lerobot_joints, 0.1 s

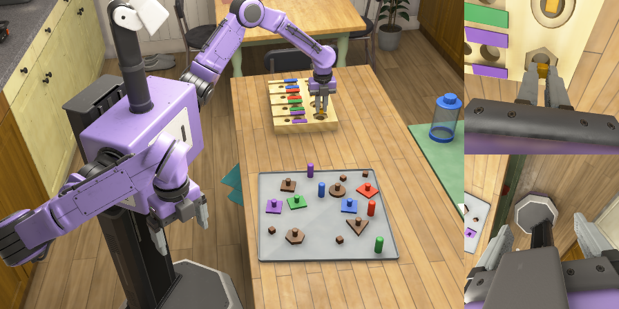R joints 160 70 55 112 0 -145 123, 375 -329 340, 0 0 -100, -41 -91 0, 94. L joints 158 37 -37 94 -2 -55 -86, 377 602 81, 0 -1 -100, 89 46 0, 16. Torso joints 709. Base. Camera 824 -863 1082, -39 68 -62, 89 45 -8
{"right_j1.pos": 159.8, "right_j2.pos": 70.2, "right_j3.pos": 54.8, "right_j4.pos": 112.0, "right_j5.pos": -0.1, "right_j6.pos": -145.3, "right_j7.pos": 123.0, "right_grip.pos": 100, "left_j1.pos": 157.5, "left_j2.pos": 36.9, "left_j3.pos": -37.5, "left_j4.pos": 93.8, "left_j5.pos": -1.9, "left_j6.pos": -54.5, "left_j7.pos": -86.3, "left_grip.pos": 17, "t1.pos": 709.1, "forward.pos": 0.0, "left.pos": 0.0, "turn_left.pos": 0.0}

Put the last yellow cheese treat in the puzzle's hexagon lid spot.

{"right_j1.pos": 159.7, "right_j2.pos": 70.1, "right_j3.pos": 54.9, "right_j4.pos": 111.9, "right_j5.pos": -0.2, "right_j6.pos": -145.3, "right_j7.pos": 122.9, "right_grip.pos": 100, "left_j1.pos": 155.3, "left_j2.pos": 38.4, "left_j3.pos": -36.7, "left_j4.pos": 93.9, "left_j5.pos": -3.1, "left_j6.pos": -51.6, "left_j7.pos": -86.9, "left_grip.pos": 13, "t1.pos": 709.0, "forward.pos": 0.0, "left.pos": 0.0, "turn_left.pos": 0.0}
